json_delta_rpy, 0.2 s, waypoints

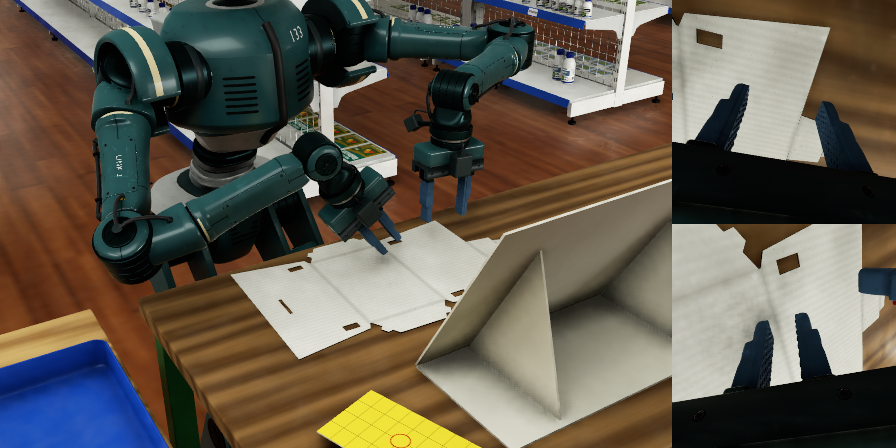R 394 30 35, 11 56 -82, 16 80 57, 21. L 403 151 54, -1 -5 -100, 20 98 -5, 60. Base. Camera 1284 -762 665, -71 55 -45, 62 78 -2

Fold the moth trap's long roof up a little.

{"right": {"position": {"x": -0.6, "y": -0.2, "z": -1.2}, "rotation": {"roll": 0.0, "pitch": -0.4, "yaw": -0.1}, "grip": 0.00}, "left": {"position": {"x": -0.7, "y": -0.1, "z": -22.2}}, "base": {"forward": 0.0, "left": 0.2, "turn_left": 0.0}}
